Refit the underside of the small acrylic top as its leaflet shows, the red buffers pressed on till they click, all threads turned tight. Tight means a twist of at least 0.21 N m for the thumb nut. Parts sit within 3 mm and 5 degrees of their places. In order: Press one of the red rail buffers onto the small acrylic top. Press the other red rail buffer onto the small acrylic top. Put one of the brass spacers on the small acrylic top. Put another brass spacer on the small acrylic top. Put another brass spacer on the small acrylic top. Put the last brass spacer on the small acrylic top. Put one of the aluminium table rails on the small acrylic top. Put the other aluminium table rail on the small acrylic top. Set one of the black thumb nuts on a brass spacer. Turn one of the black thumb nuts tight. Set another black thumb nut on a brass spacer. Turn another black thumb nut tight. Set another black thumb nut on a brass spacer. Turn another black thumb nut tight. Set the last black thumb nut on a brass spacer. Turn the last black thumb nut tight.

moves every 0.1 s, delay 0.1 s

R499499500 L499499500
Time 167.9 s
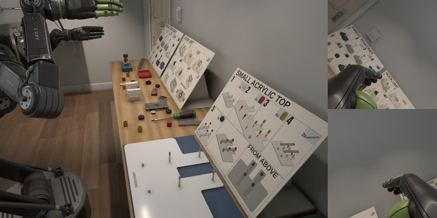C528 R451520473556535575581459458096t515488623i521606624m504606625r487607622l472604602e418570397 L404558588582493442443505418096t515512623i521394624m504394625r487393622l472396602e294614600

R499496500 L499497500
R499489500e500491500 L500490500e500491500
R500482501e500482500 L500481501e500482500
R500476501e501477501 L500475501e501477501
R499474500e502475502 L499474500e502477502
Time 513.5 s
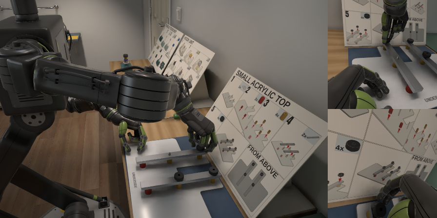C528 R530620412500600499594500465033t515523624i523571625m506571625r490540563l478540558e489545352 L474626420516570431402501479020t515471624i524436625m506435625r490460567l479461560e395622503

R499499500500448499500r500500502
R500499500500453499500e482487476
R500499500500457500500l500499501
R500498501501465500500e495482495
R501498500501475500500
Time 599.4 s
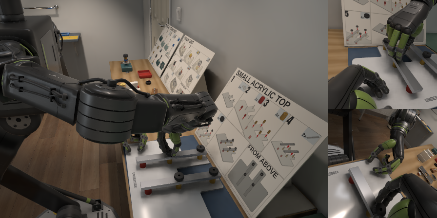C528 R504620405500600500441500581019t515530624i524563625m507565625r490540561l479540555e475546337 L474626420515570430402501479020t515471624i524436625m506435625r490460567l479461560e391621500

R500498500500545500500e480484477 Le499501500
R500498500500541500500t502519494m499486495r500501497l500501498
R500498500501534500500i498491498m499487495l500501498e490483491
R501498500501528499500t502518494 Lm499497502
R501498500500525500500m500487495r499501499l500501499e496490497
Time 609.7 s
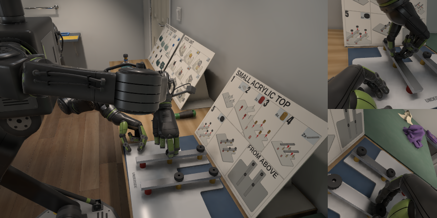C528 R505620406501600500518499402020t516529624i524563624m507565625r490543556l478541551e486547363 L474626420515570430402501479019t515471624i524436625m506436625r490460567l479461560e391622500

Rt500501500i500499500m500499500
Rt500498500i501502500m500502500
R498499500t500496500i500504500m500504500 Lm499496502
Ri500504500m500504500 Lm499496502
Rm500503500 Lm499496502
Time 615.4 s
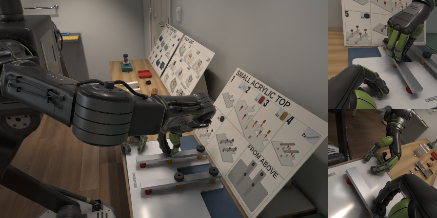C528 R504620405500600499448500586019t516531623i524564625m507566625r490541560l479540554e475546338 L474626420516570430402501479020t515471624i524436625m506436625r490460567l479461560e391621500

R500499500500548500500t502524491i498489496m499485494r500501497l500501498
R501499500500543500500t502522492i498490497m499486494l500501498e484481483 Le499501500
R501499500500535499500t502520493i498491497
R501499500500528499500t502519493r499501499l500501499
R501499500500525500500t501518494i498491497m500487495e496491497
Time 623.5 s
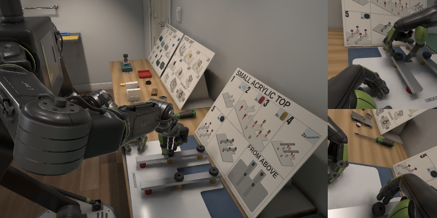C528 R503620406500600500541500591033t515523625i523570625m506571625r490541566l478539559e461546321 L474626420516570430402501479019t515471624i524436625m506436626r490460567l479461560e391622500

R500473500500503502500 L506476503
R500473500502509504500 L510458504499499500500m500500499e526494495
R500480500504514507500 L512451506m501501498e541488504
R500485500505516508500 L514449510498498500500e553482516
R501487500506516508500 L516452515498497500500e555476525
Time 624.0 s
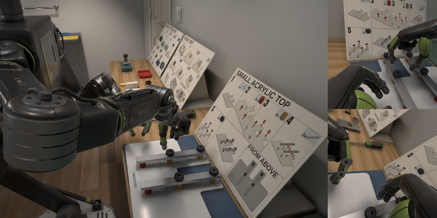C528 R504609406493600505555500583045t515517625i524576625m506577625r490541566l478539559e459543320 L479608422516570430402500478020t515471624i524436625m506436625r490460567l479461560e403619499

R501488499506516507500 L519460524497497499500e544474530
R500488499506516507500 L522469534497497499500e525479529
R499488499507516507500 L520483542497497499500e504487529
R499487498508516506500 L517493548497496499500e489491533
R500488498508516505500 L513499551497496499500
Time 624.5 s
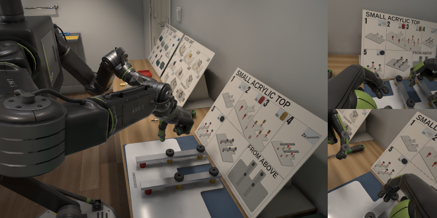C528 R504603405483596521578500562045t515517625i524576625m506577625r490541566l478539559e455542317 L490593439521566428404500472019t515471624i524436625m506436625r490460567l479461560e420608515

R500488498508517505500 L510500553497497499500
R500489498508516505500 L506501554498497499500
R500489498508516504500 L503501554498496499500
R501489497509516503500 L500501553497496499500
R501489497509516503500 L498500553497496498500
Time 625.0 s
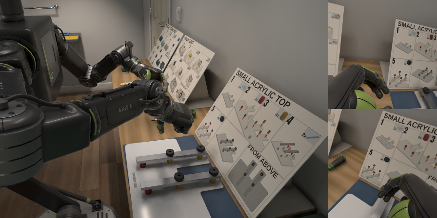C528 R505597405485590541594500535045t515517625i524576625m506577625r490541566l478539559e450542313 L494593468527563427406500465019t515471624i524436625m506436625r490460567l479461560e407603534

R501489496509517503500 L495500553498497498500
R501490497509516502500 L491501552498497499500e464475531
R504492495510516501500 L485501551498497499500
R505494494510516501500 L480502547498497499500
R506497493510516500500 L481505536
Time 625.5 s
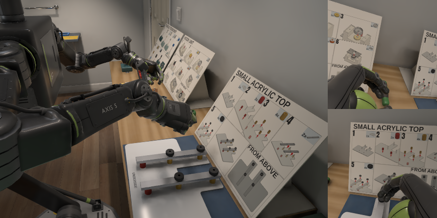C528 R507592403497581559600500505045t515517625i524576625m506577625r490541566l478539559e444544310 L490594497533559426409500460019t515471624i524436625m506436625r490460567l479461560e386591551

R507500493509516499500 L485509526499499500500
R508502493508514499500 L492507514
R508503494507511500500
R506503496504506500500 L500500500
R502501498
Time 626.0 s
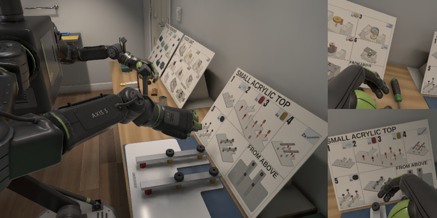C528 R512593400514571569598501480045t515517625i524576625m506577625r490541566l478539559e441545308 L484597506534557426409500458019t515471624i524436625m506436625r490460567l479461560e374582556

hold
hold
hold
hold
hold
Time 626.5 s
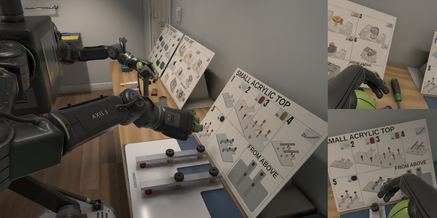C528 R512593400514571569598500480045t515517625i524576625m506577625r490541566l478539559e441545308 L484597506534558426409500458019t515471624i524436625m506436625r490460567l479461560e374582556

hold
hold
hold
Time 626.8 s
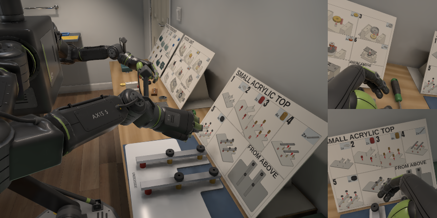C528 R512593400514571569598500480045t515517625i524576625m506577625r490541566l478539559e441545308 L485597506534558426409500458019t515471624i524436625m506436625r490460567l479461560e374582556

hold
hold
hold
hold
hold
hold
hold
R499499500500501500500
done
